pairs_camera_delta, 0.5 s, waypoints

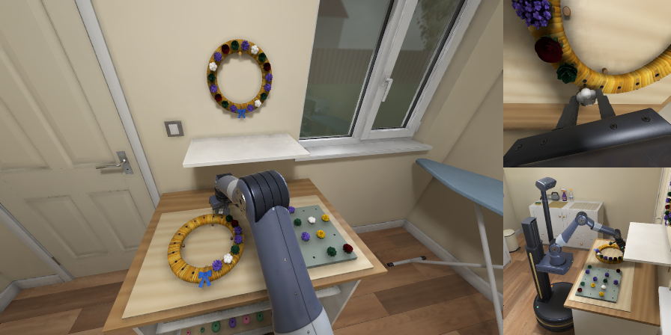R -151 209 830, -20 67 71, -83 28 -49, 34. Base. Head -10 30. Camera 691, 0 -87 -50

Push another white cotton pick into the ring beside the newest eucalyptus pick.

position x=+0 y=+29 z=+16 rotation rx=+0.1 ry=+0.0 rz=+0.1 grip=-34 | base forward=+0 left=+0 turn_left=+0.0
